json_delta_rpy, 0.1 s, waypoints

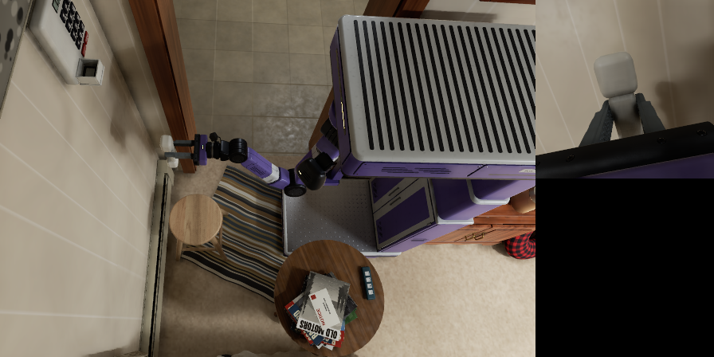R 946 28 1192, 100 0 0, 0 -100 0, 35. Camera 697 647 2499, -9 -36 -93, -100 2 9

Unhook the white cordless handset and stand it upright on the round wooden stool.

{"arm": {"position": {"x": -16.5, "y": 20.5, "z": -99.8}, "rotation": {"roll": 0.0, "pitch": 0.4, "yaw": 0.0}, "grip": 0.00}}
